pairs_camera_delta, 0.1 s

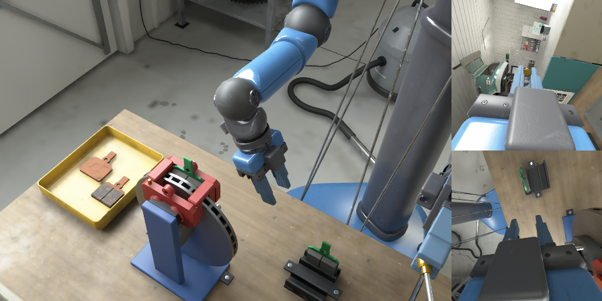R 98 78 966, 36 74 57, -64 64 -43, 37. L 234 125 560, -60 60 -54, 0 67 74, 14. Base. Camera 1727, 0 -67 -74

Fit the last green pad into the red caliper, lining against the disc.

R: position x=+13 y=+7 z=-5 rotation rx=+0.5 ry=-7.1 rz=-5.7 | L: position x=+0 y=+0 z=+0 grip=-14 | base forward=+0 left=+0 turn_left=+0.0
